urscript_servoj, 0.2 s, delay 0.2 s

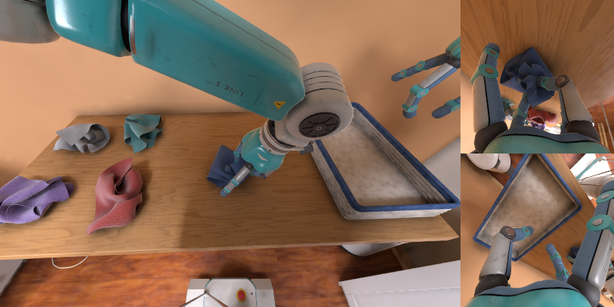R joints 50 73 -58 116 80 -82 -37, 392 -335 197, 1 1 -100, -1 100 1, 33, tips 0 -17 123, 98 0 107, 0 30 123, -98 0 107. L joints 75 -6 -99 64 -115 85 -31, 383 -31 51, 23 33 -92, -52 -75 -40, 2, tips 0 9 121, 75 0 122, 0 -7 124, -75 0 122. Torso joints 632. Base. Head 0 48. Camera 155 0 354, 67 0 -74, 0 -100 0
servoj([0.8755, 1.2760, -1.0152, 2.0332, 1.3959, -1.4394, -0.6484]) # right
rq_move(188) # right
set_thumb([0.000, -0.017, 0.123]) # right
set_index([0.098, 0.000, 0.107]) # right
set_middle([0.000, 0.030, 0.123]) # right
set_ring([-0.098, 0.000, 0.107]) # right
servoj([1.3007, -0.1125, -1.7208, 1.1189, -2.0148, 1.4755, -0.5450]) # left
rq_move(251) # left
set_thumb([0.000, 0.009, 0.121]) # left
set_index([0.075, 0.000, 0.122]) # left
set_middle([0.000, -0.007, 0.124]) # left
set_ring([-0.075, 0.000, 0.122]) # left
set_torso([0.632])
set_base([0.000, 0.000, 0.0000])
set_head([0.0005, 0.8382])

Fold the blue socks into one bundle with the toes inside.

set_index([0.098, 0.000, 0.106]) # right
set_ring([-0.098, 0.000, 0.106]) # right
servoj([1.2691, -0.0660, -1.6931, 1.1463, -2.0053, 1.3992, -0.5727]) # left
rq_move(255) # left
set_thumb([0.000, -0.020, 0.096]) # left
set_index([0.076, 0.000, 0.122]) # left
set_middle([0.000, 0.035, 0.074]) # left
set_ring([-0.076, 0.000, 0.122]) # left
set_base([0.000, 0.000, -0.0004])
set_head([0.0023, 0.8378])
